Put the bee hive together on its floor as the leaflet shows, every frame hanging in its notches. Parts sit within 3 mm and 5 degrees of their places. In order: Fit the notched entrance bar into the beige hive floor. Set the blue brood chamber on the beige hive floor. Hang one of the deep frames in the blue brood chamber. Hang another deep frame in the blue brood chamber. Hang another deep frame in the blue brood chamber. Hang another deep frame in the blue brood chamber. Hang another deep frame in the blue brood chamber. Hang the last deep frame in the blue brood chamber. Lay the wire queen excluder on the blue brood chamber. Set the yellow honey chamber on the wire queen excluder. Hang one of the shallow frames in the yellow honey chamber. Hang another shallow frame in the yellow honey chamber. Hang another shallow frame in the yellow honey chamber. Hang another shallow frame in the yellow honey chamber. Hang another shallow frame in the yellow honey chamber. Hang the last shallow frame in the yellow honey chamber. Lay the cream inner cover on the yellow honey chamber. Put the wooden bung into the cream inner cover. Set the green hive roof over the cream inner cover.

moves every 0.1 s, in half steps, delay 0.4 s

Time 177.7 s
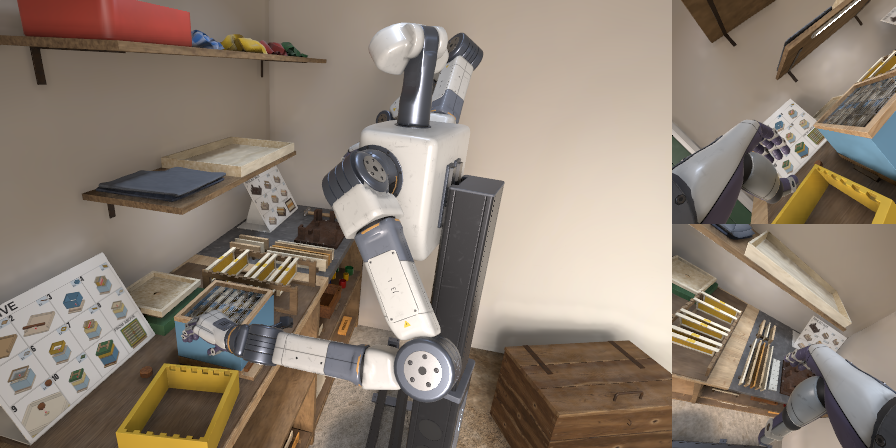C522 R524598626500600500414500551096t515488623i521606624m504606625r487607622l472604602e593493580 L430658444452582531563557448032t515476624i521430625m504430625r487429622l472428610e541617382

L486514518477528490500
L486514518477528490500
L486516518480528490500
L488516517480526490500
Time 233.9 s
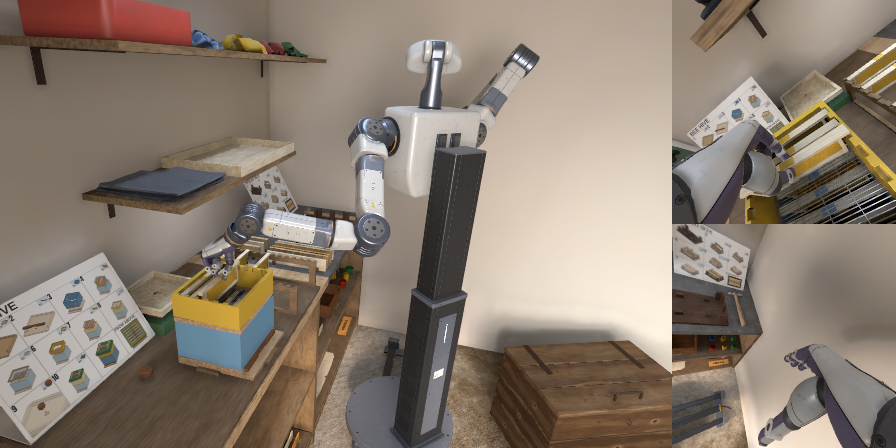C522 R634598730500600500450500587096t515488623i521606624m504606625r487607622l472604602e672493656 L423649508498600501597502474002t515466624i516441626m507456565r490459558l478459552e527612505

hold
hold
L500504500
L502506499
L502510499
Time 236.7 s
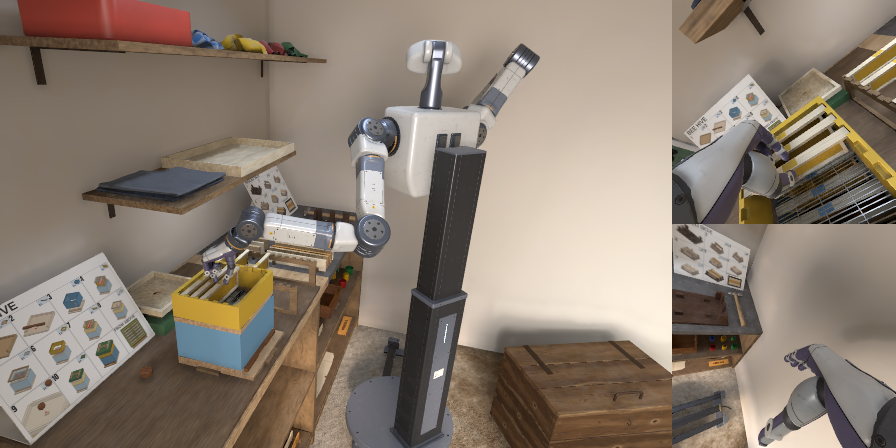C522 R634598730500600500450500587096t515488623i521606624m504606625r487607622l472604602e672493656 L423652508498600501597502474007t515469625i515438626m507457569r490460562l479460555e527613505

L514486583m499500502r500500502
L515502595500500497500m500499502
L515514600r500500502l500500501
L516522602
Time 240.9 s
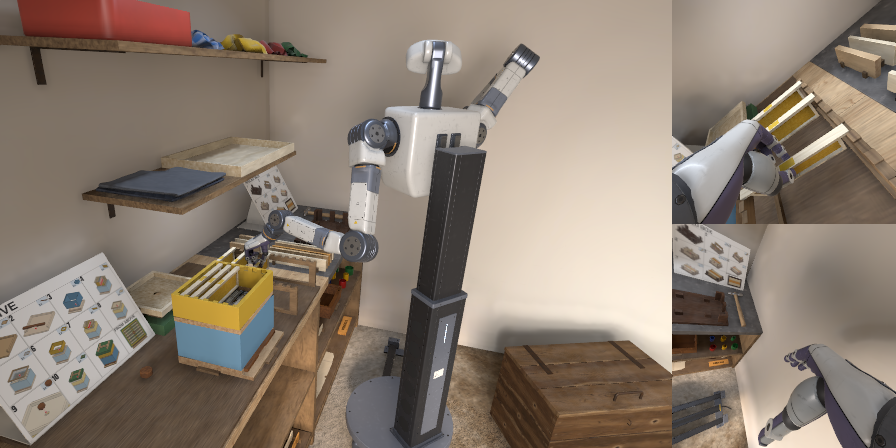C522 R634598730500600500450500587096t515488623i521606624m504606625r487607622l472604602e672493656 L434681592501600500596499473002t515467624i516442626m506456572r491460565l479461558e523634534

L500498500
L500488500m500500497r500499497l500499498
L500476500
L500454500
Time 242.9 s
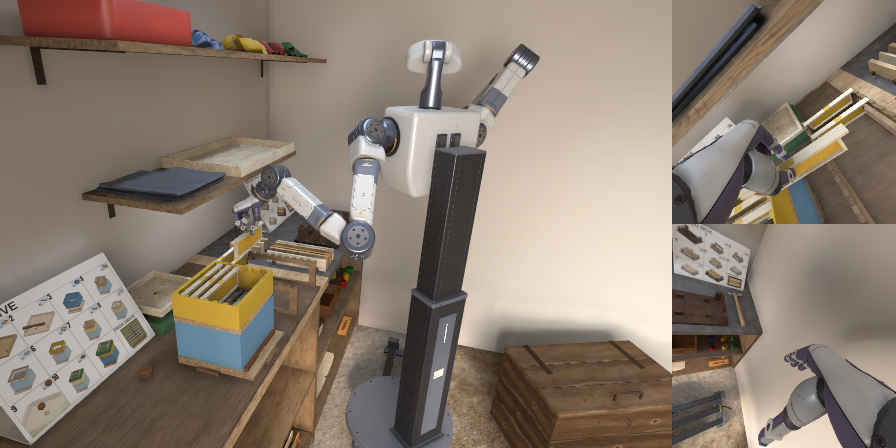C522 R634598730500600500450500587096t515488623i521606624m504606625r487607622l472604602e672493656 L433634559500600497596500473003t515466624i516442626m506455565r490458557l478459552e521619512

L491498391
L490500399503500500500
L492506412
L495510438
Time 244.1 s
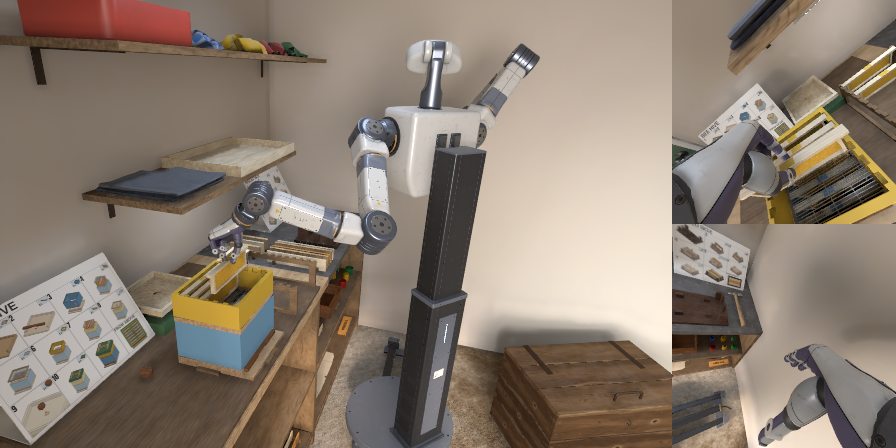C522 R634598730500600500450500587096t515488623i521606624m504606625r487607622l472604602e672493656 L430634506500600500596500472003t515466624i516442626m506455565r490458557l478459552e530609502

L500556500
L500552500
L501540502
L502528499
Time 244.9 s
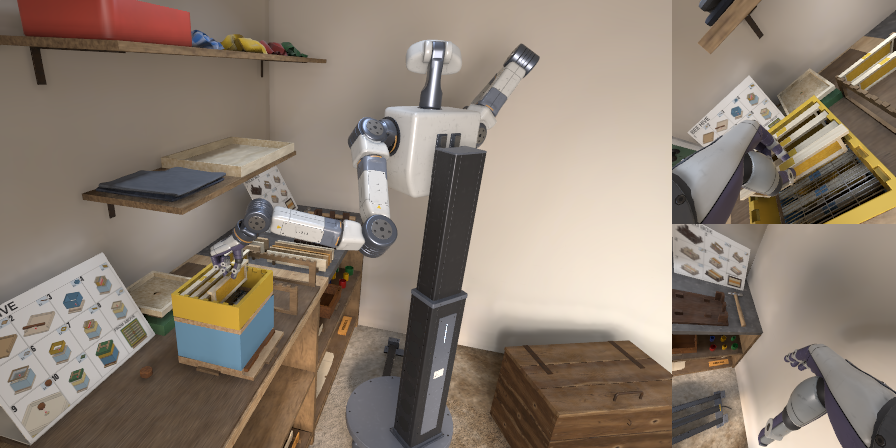C522 R634598730500600500450500587096t515488623i521606624m504606625r487607622l472604602e672493656 L430647506500600500596499472003t515466624i516442626m506455565r490458557l478459552e532613506

hold
L500502500
L502504499501500502500
L502508499
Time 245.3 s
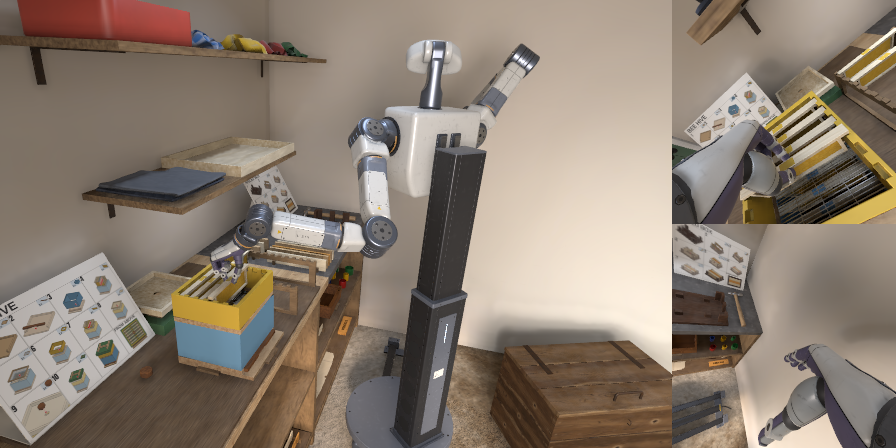C522 R634598730500600500450500587096t515488623i521606624m504606625r487607622l472604602e672493656 L430650506500600500596500472003t515466624i516442626m506455565r490458557l478459552e532614507

L500510500
hold
hold
hold
Lt501496499i501505499
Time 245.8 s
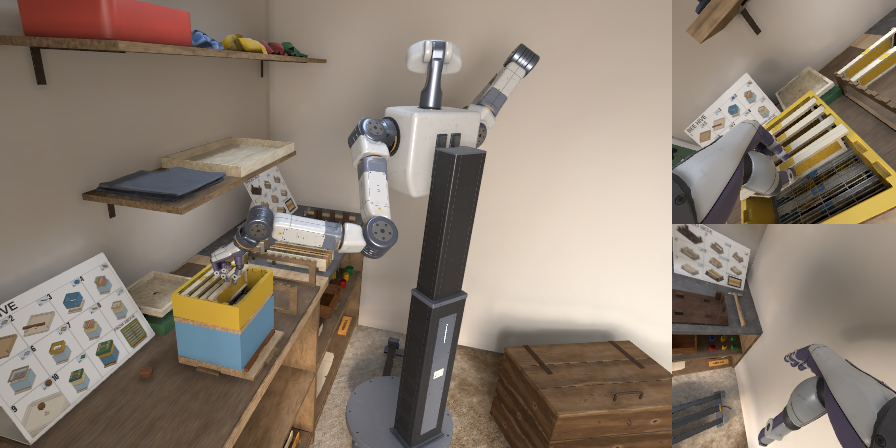C522 R634598730500600500450500587096t515488623i521606624m504606625r487607622l472604602e672493656 L430651506500600500596500472003t515466624i516442626m506455565r490458557l478459552e532614507

Lt499500500i500501500
Lt500502500i500498500
Lt500504500i499496500
hold
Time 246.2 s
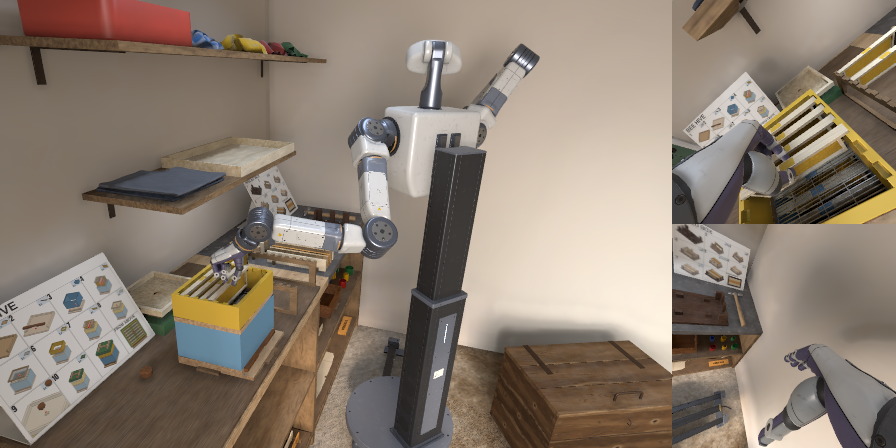C522 R634598730500600500450500587096t515488623i521606624m504606625r487607622l472604602e672493656 L430652506500600500596500472003t515466624i516442626m506455565r490458557l478459552e532615507

Li499496500m500500501
Lt500499500i500497499m500501503r500500502l500501502
hold
hold
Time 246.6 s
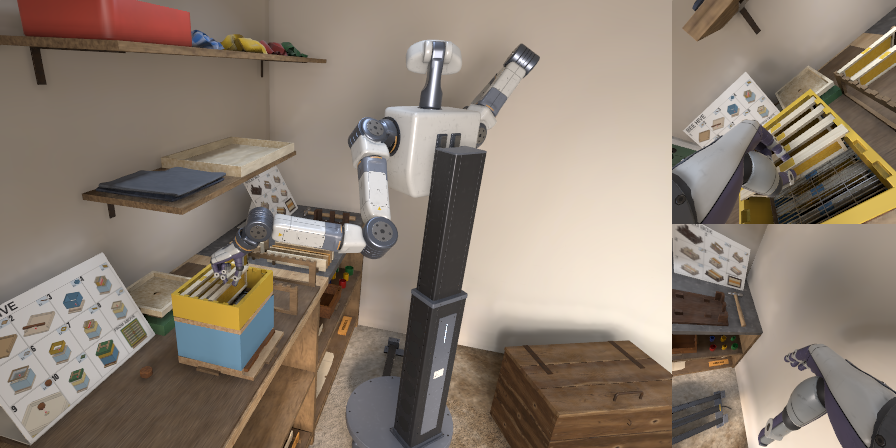C522 R634598730500600500450500587096t515488623i521606624m504606625r487607622l472604602e672493656 L430652506500600500596500472006t515469625i516440626m506455565r490458557l478459552e532615507

Lr500501501
hold
hold
L500490500
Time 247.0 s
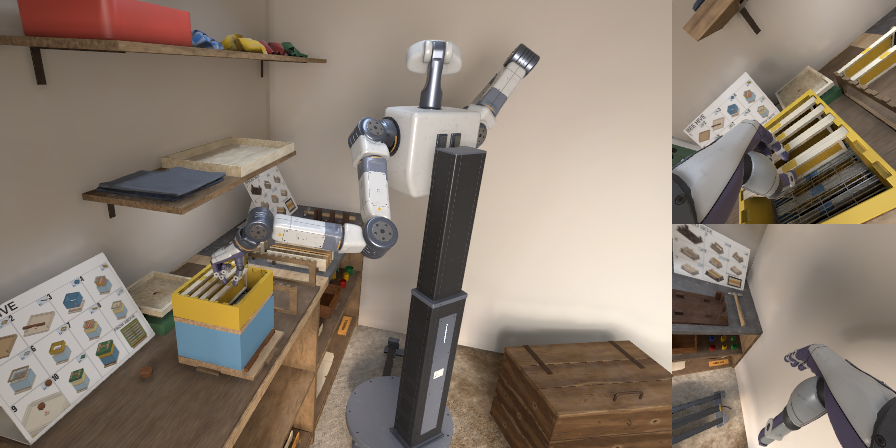C522 R634598730500600500450500587096t515488623i521606624m504606625r487607622l472604602e672493656 L430652506500600500596500472008t515470625i515437626m507456567r490458559l478459554e532615507

L498478501
L497466510i500501500m500500502r500500502l501500502
L496460524r500500504
L493468553m500500502r500500504l500500503
L488482583i500501500m500500502r500500504
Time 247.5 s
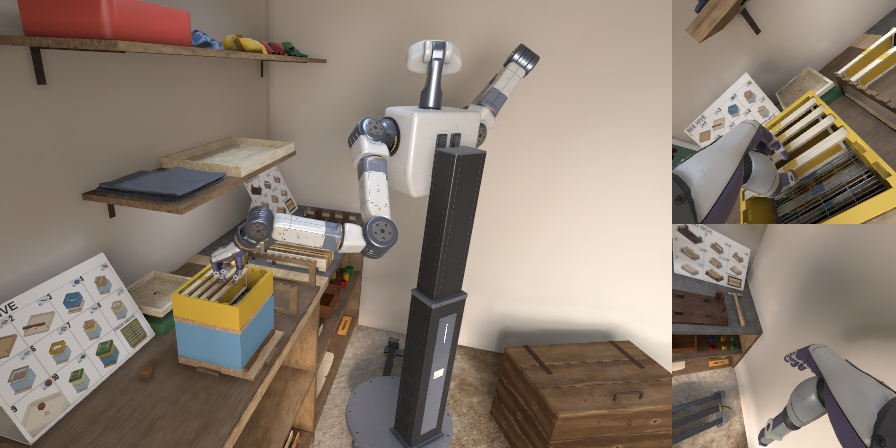C522 R634598730500600500450500587096t515488623i521606624m504606625r487607622l472604602e672493656 L430650506500600500596500472008t515469625i515436625m507456568r490459560l478460554e532614507

L483498599m500500502r500500502l500500502
L481510606m500500502r500500502e471532531
L481520609m500500502
L482524608500498500500m500500502l501501501
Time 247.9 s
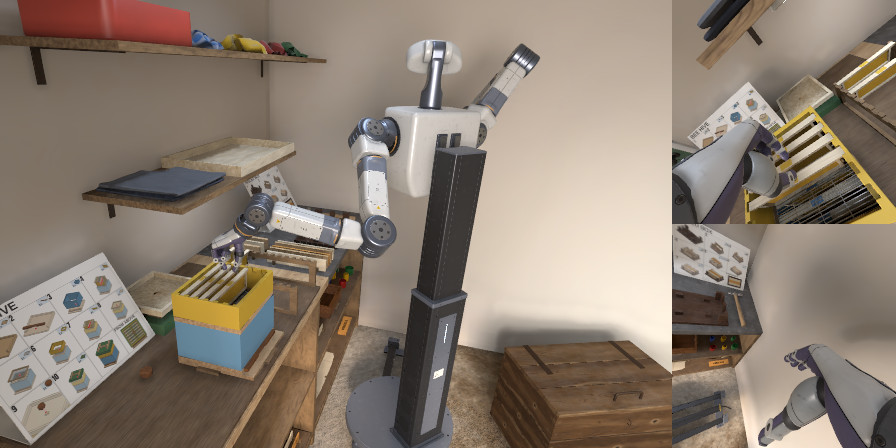C522 R635597730500600500450500587096t515488623i521606624m504606625r487607622l472604602e672493656 L429643514500600500596500472007t515469625i515437625m507456570r490459564l478460557e531613506

L483528605
L483532605500500500500m500500502
L483534605
L481536603
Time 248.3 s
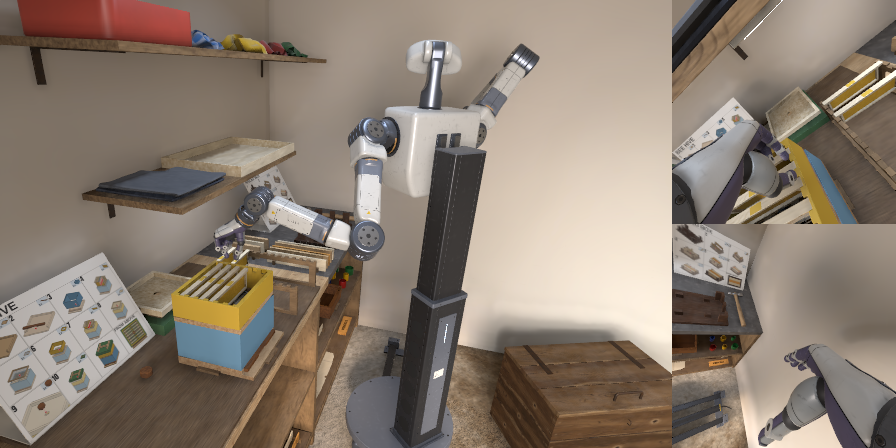C522 R634598730500600500450500587096t515488623i521606624m504606625r487607622l472604602e672493656 L424646537500600500596500473007t515469625i515437626m507456572r490460566l478460558e525619512

L482538600
L482540600
L482540600
L483542599
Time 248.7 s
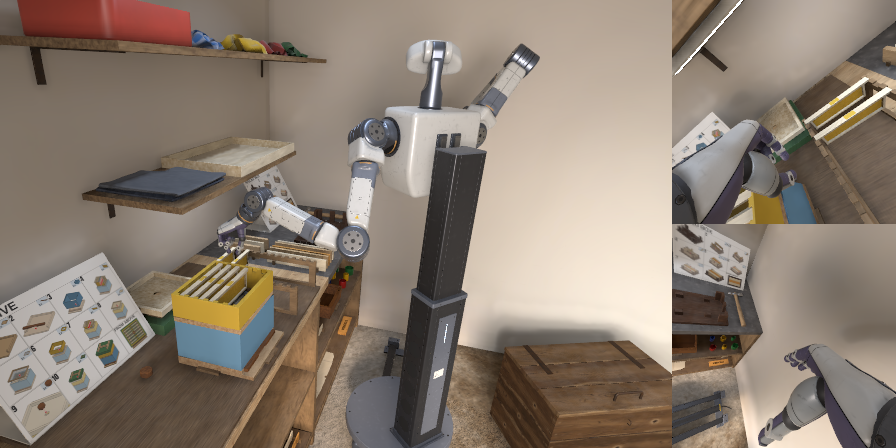C522 R635598730500600500450500587096t515488623i521606624m504606625r487607622l472604602e672493656 L421652557500600500596500473007t515469625i515437626m507456574r490460566l479461559e518626521

L484548593
L485552582
L488548560
L494540535
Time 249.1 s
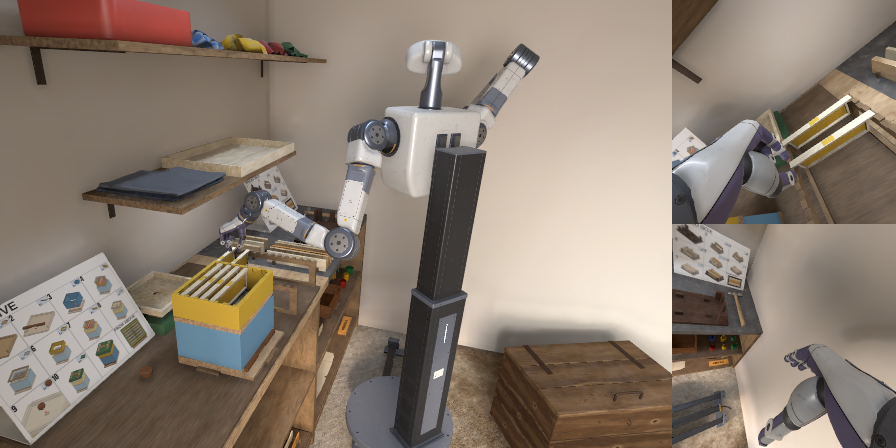C522 R634598730500600500450500587096t515488623i521606624m504606625r487607622l472604602e672493656 L417660578500600500596500473007t515469625i516437626m507456574r490460566l479461559e510632533

L498530514
L501522504
L502512499
hold
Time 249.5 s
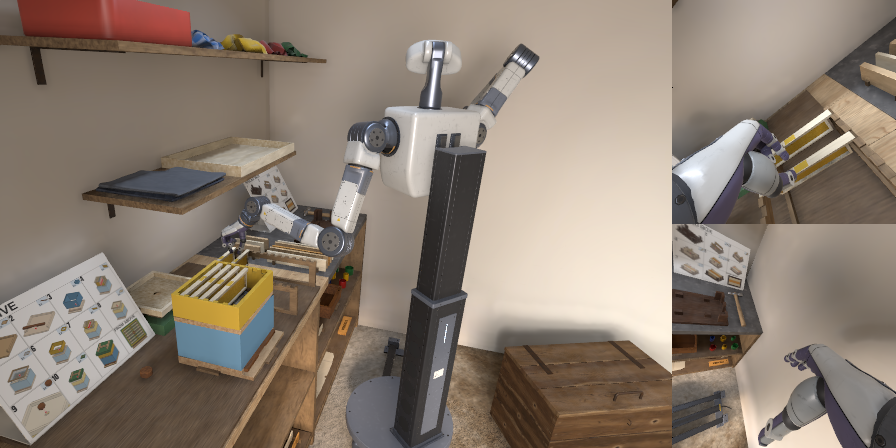C522 R634598730500600500450500587096t515488623i521606624m504606625r487607622l472604602e672493656 L413671596500600500596500473007t515469625i516437626m507456574r490460566l479461559e506636546

hold
hold
L502506499
L500512497
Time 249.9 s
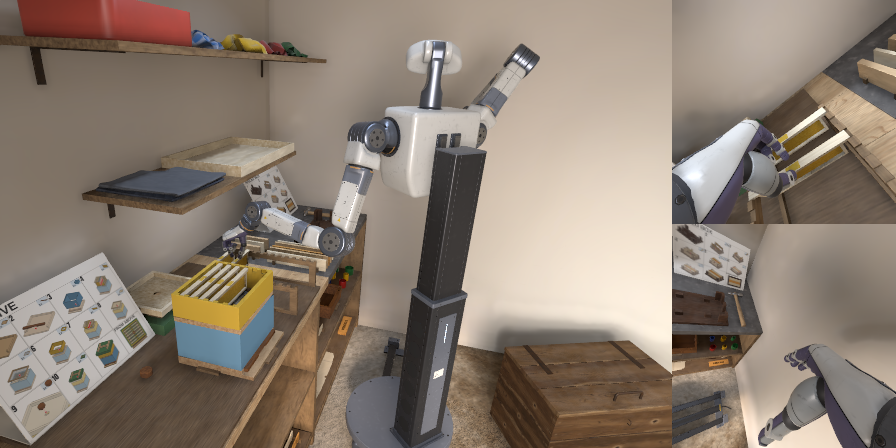C522 R634598730500600500450500587096t515488623i521606624m504606625r487607622l472604602e672493656 L413676598500600500596500473007t515469625i516437626m507456574r490460566l479461559e506636548

L500516497
L500516500
L500516500500498500500
L500514500
L500508500
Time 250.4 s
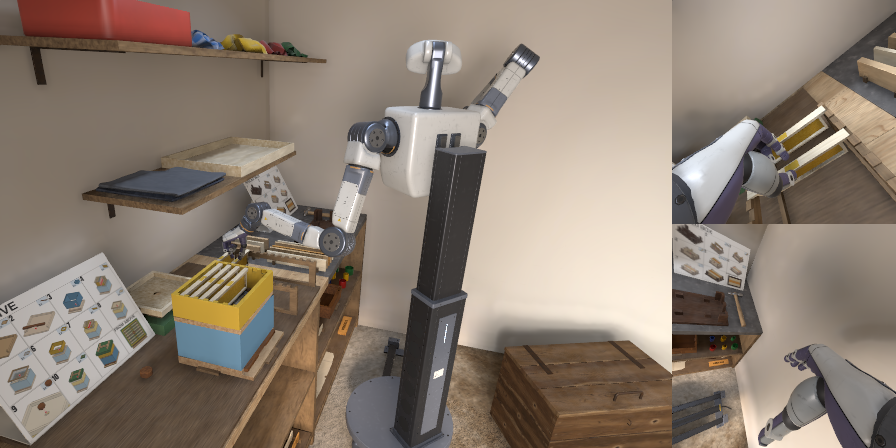C522 R634598730500600500450500587096t515488623i521606624m504606625r487607622l472604602e672493656 L413677598500600500596500473007t515469625i516437626m507456574r490460566l479461559e507636548

hold
hold
Lt500494500i500505500
hold
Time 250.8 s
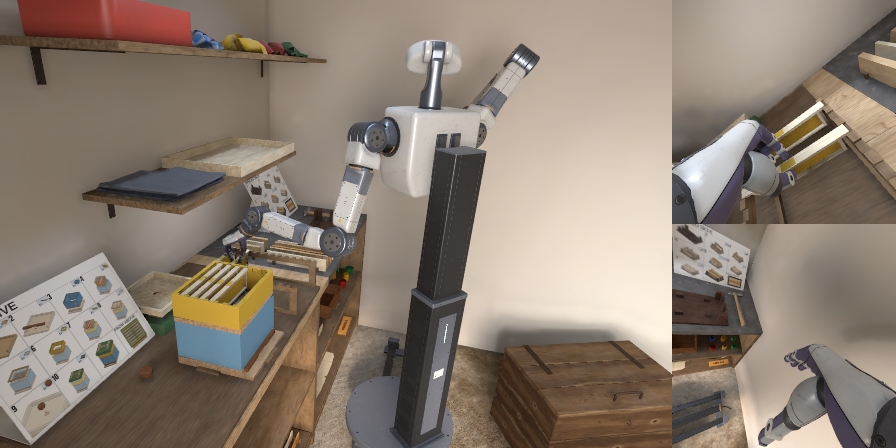C522 R634598730500600500450500587096t515488623i521606624m504606625r487607622l472604602e672493656 L413681597500600500597500474007t515469625i516437626m507456574r490460566l479461559e507637548

Lt500494500i501506500
Lt500497499i500503499
Lt500493497i501507497m500500498r500500498l500500499
Lt501492497i501508497m500500497r500500497l500500497
Lt501491497i502509497
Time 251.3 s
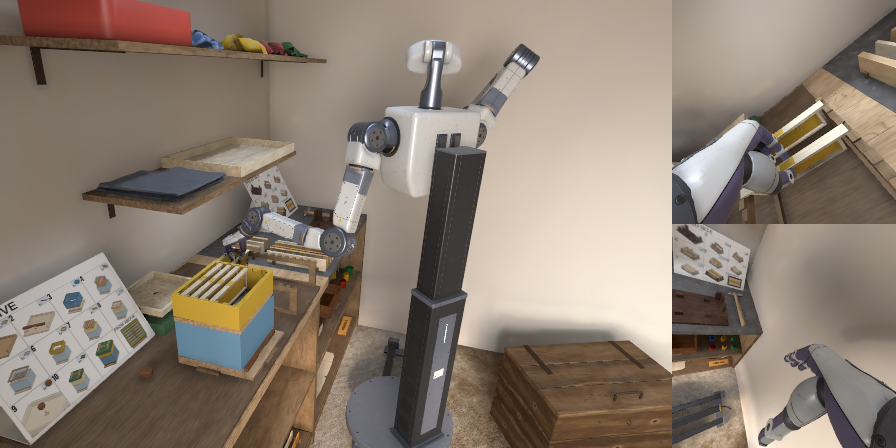C522 R634598730500600500450500587096t515488623i521606624m504606625r487607622l472604602e672493656 L413681597500600500597500474004t515467625i515439626m507456574r490460566l479461559e508637548

Lm500500497r500500497
Lm500500497r500500497l501499498
Lm500500497l501499498
Lm500500497r500500497l501499498
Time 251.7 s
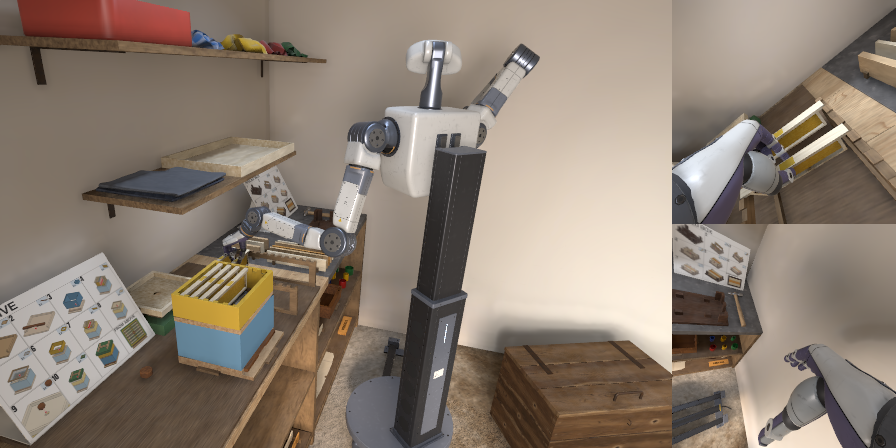C522 R634598730500600500450500587096t515488623i521606624m504606625r487607622l472604602e672493656 L413681597500600500597500474002t515465624i516441625m507456572r490460564l479460557e508637548

Lm500500497l500500498
L500490500
L500476500m500500497r500499498l500499498
L500454500
L502436499
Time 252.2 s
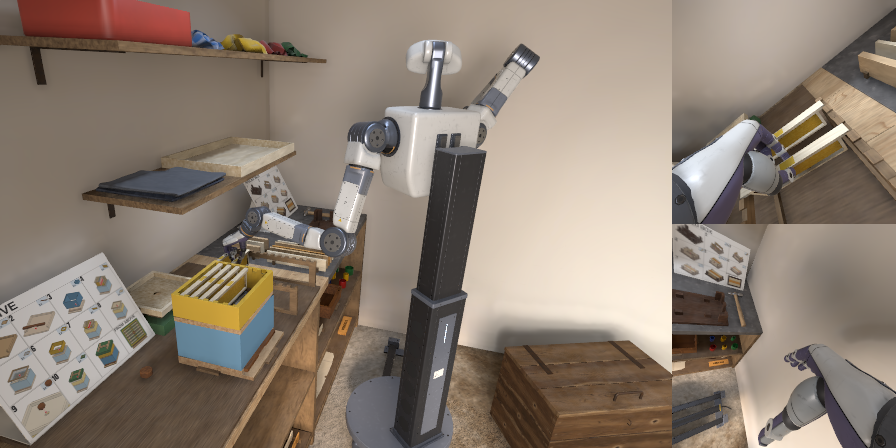C522 R634598730500600500450500587096t515488623i521606624m504606625r487607622l472604602e672493656 L413681597500600500597500474002t515465624i516441625m507456568r490460561l479460554e508637548

L502430496
L503432488r500499499
L507426469
L513422452
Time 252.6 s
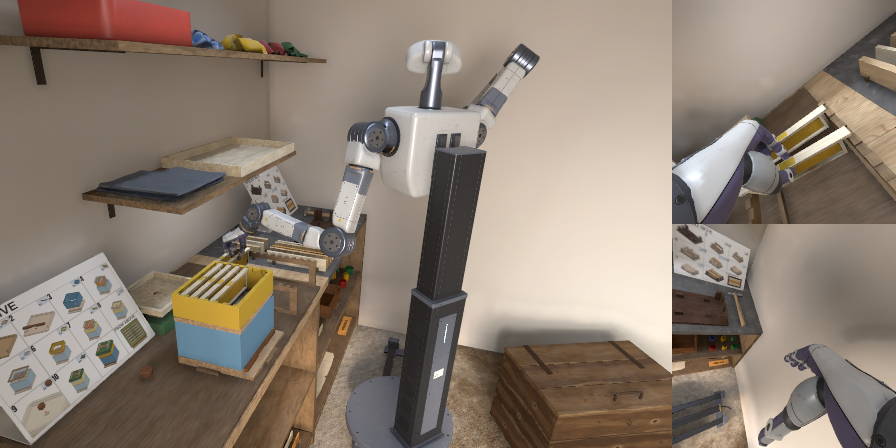C522 R634598730500600500450500587096t515488623i521606624m504606625r487607622l472604602e672493656 L413676597500600500597500474002t515465624i516441625m507456565r490459558l479459552e507636548

L520424434497502500500
L524432423
L525440415
L526446409
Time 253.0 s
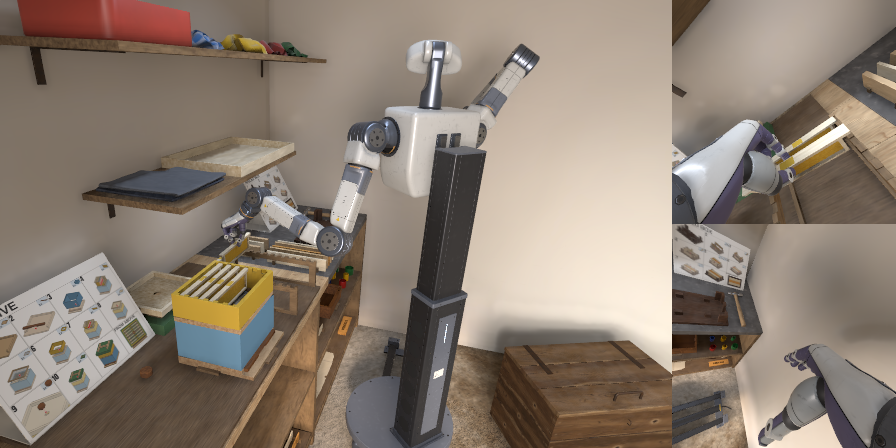C522 R634598730500600500450500587096t515488623i521606624m504606625r487607622l472604602e672493656 L414660594500600500597500474002t515465624i516441625m507456565r490458557l479458552e504635544

L526454406
L525458402
L524466400
L524472400
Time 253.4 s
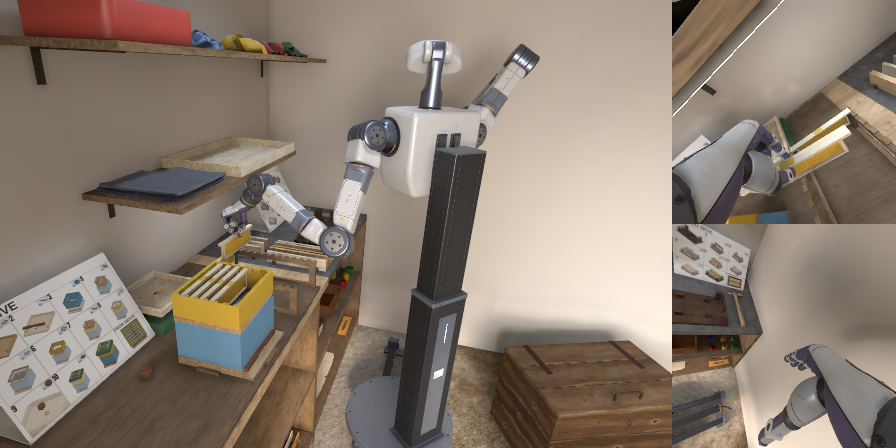C522 R634598730500600500450500587096t515488623i521606624m504606625r487607622l472604602e672493656 L419645578499600499596501473002t515465624i516441625m507456565r490458557l479458552e507631533

L526478396
L525484395
L522488394
L522492394
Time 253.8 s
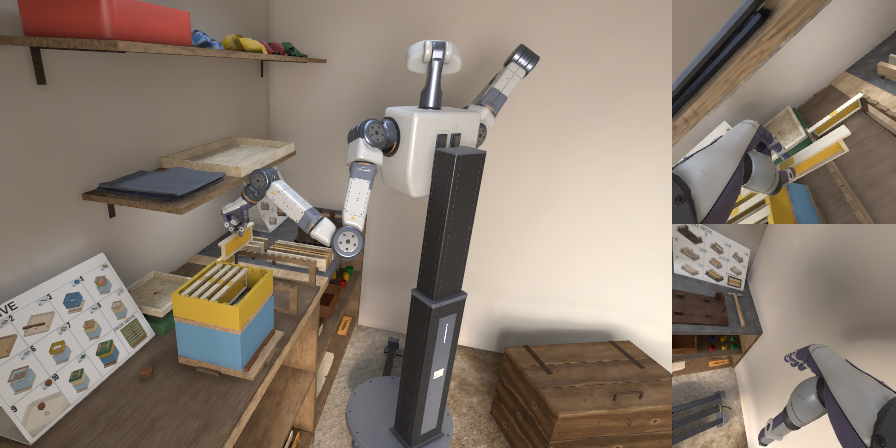C522 R634598730500600500450500587096t515488623i521606624m504606625r487607622l472604602e672493656 L424637560499600499596500473002t515465624i516441625m507456565r490458557l479458552e514627523

L523496393t502492498i500508498
L523500396
L519504404
L516510419e518490491
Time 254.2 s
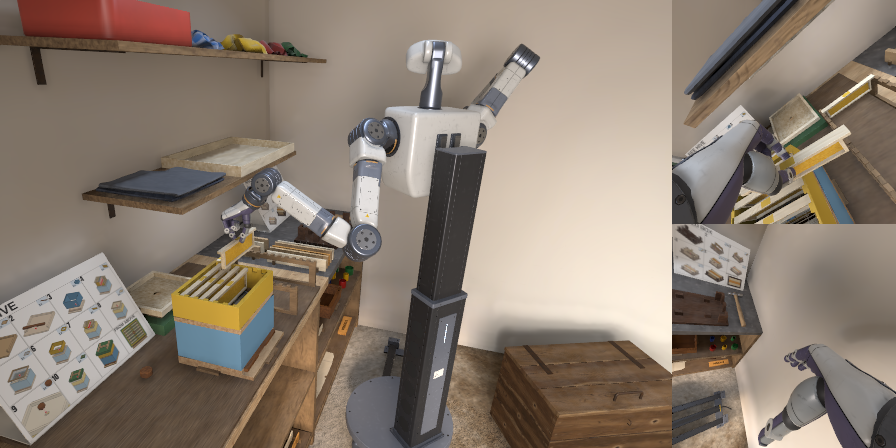C522 R634598730500600500450500587096t515488623i521606624m504606625r487607622l472604602e672493656 L430632535500600499596500473002t515465624i516441625m507456565r490458557l479458552e524622515

L511512443502498499500
L507512467
L503508485500500500500
hold
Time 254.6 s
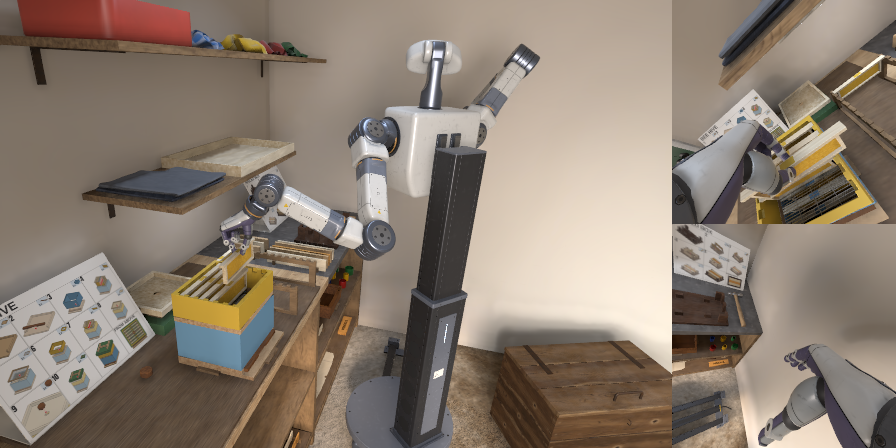C522 R634598730500600500450500587096t515488623i521606624m504606625r487607622l472604602e672493656 L435632513500600499596500473002t516465624i516440626m507456565r490458557l479458552e531618510

hold
hold
L498502501500504500500
L497506500501508502500
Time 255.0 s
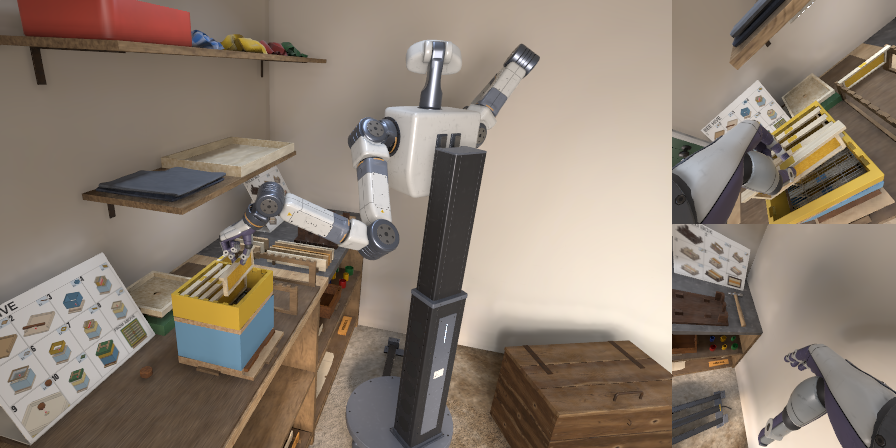C522 R634598730500600500450500587096t515488623i521606624m504606625r487607622l472604602e672493656 L437634504500600500596500474002t516465624i516440626m507456565r490458557l479458552e533617510

L499512498501508502500
L499522498501508502500
L499540498
L502552499t500492498i502509497
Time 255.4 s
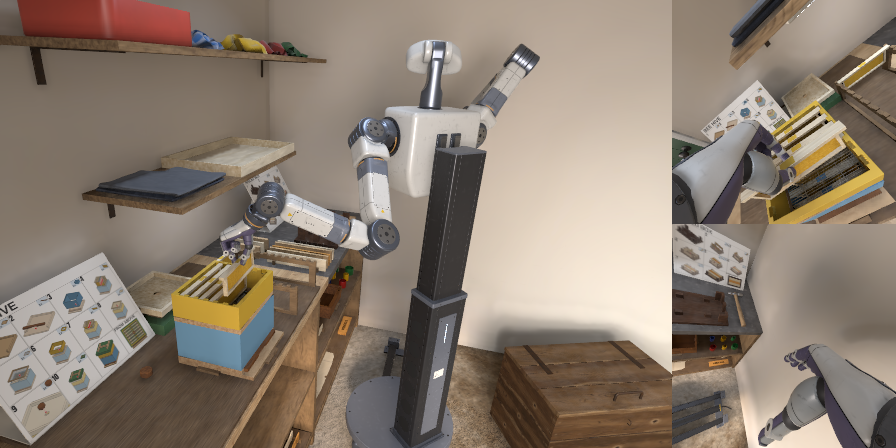C522 R634598730500600500450500587096t515488623i521606624m504606625r487607622l472604602e672493656 L437634504500600500596500472002t516465624i516440626m507456565r490458557l479458552e533617510

L503550500
L501538502
L500526500
L500520500
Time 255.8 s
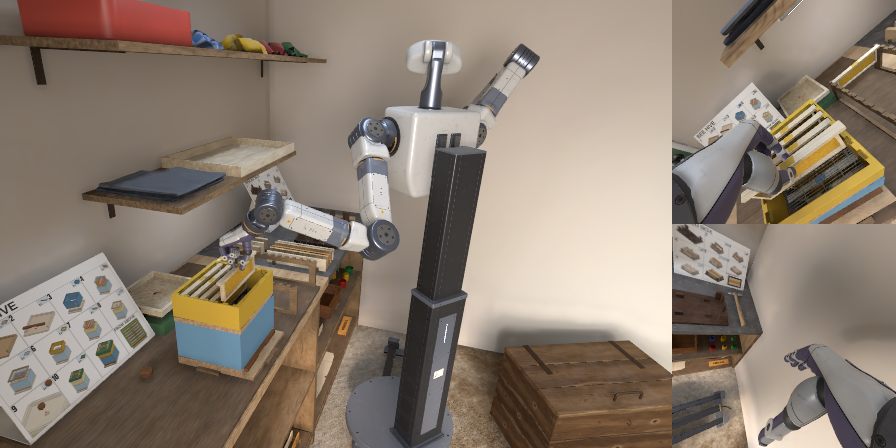C522 R634598730500600500450500587096t515488623i521606624m504606625r487607622l472604602e672493656 L437638504499600501595501467002t516465624i516440626m507456565r490458557l479458552e534618511

L500510500
hold
hold
hold
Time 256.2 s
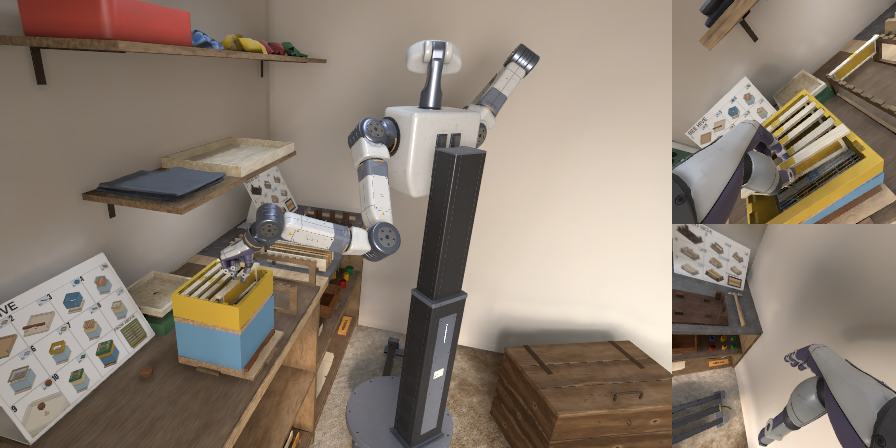C522 R634598730500600500450500587096t515488623i521606624m504606625r487607622l472604602e672493656 L437648504499600501595501467002t516466625i516441626m507456565r490458557l479458552e535620514

hold
L499500498498496501500
L499500498498492501500
L500500500498490501500
L500500500498492501500
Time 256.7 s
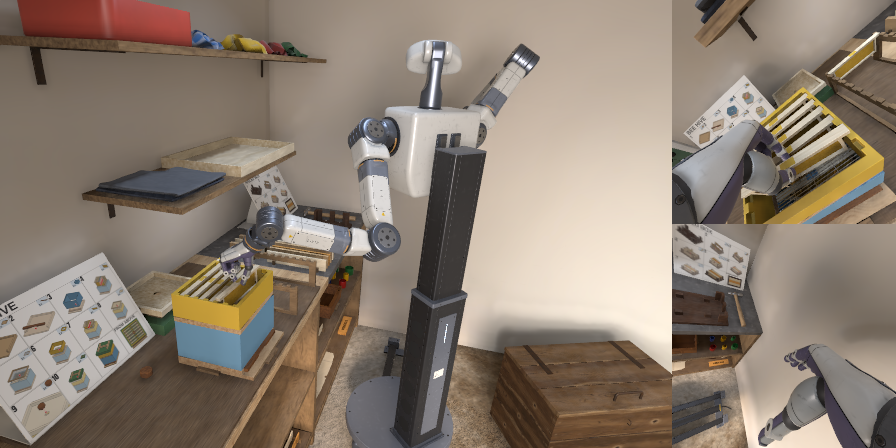C522 R634598730500600500450500587096t515488623i521606624m504606625r487607622l472604602e672493656 L437649504499600501595501467002t516466625i516441626m507456565r490458557l479458552e535621514

L500500500500494500500
hold
L500500500500500500500
hold
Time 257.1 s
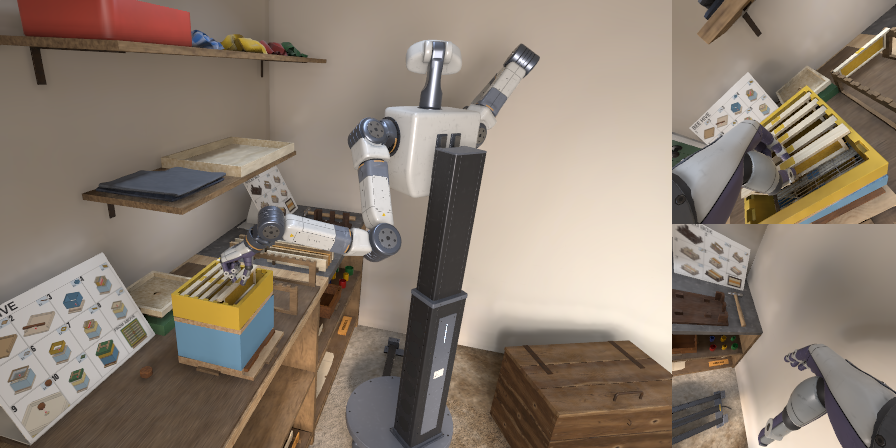C522 R634598730500600500450500587096t515488623i521606624m504606625r487607622l472604602e672493656 L437649504498600499596502473002t516466625i516441626m507456565r490458557l479458552e536621515

hold
L500504500
L500508500497500500500
L501510502
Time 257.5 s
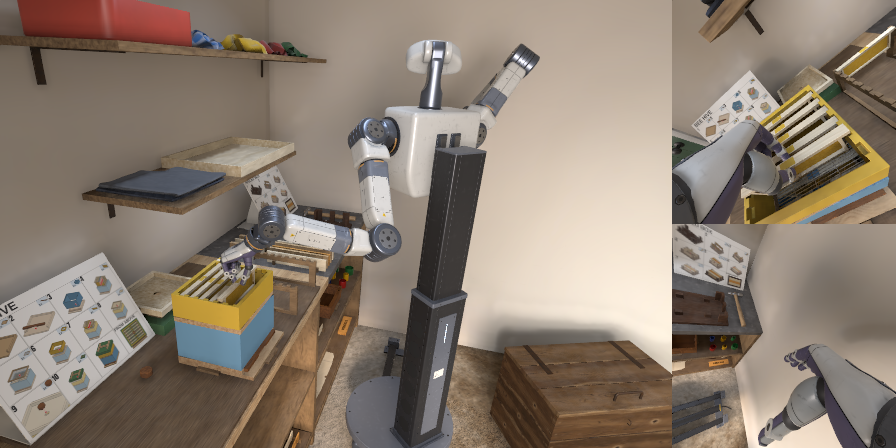C522 R634598730500600500450500587096t515488623i521606624m504606625r487607622l472604602e672493656 L437650504498600499597502474002t516466625i516441626m507456565r490458557l479458552e536622515

L501510502
hold
L500502500
hold
hold
